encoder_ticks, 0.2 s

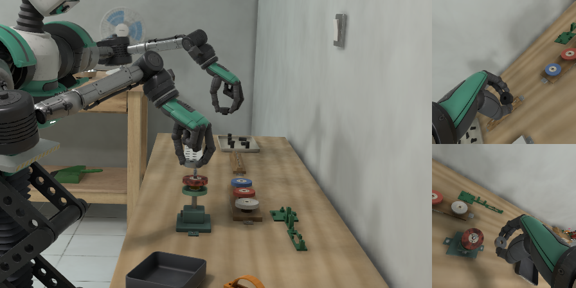R joints 74 56 -60 123 -130 89 -117, 506 -179 963, 0 0 -100, 100 -9 0, 23, tips 15 26 124, 23 64 125, 6 64 125, -10 42 57, -22 42 51. L joints 86 83 -68 116 73 -68 34, 508 339 997, 0 0 -100, -100 1 0, 26, tips 15 -24 124, 25 -64 125, 6 -65 126, -10 -43 56, -22 -42 51. Torso joints 223. Base. Camera 733 -1432 1282, -14 97 -22, 99 15 4
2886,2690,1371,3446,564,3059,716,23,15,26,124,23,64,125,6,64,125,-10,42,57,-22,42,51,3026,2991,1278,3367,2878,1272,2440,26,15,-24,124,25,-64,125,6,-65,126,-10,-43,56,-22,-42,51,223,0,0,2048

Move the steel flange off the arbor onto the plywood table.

2829,2760,1361,3446,542,2969,695,8,17,51,116,22,51,121,6,51,120,-10,41,57,-22,42,51,3026,2991,1278,3366,2877,1272,2440,11,16,-42,119,22,-54,122,6,-56,122,-10,-42,56,-21,-41,52,223,0,0,2048
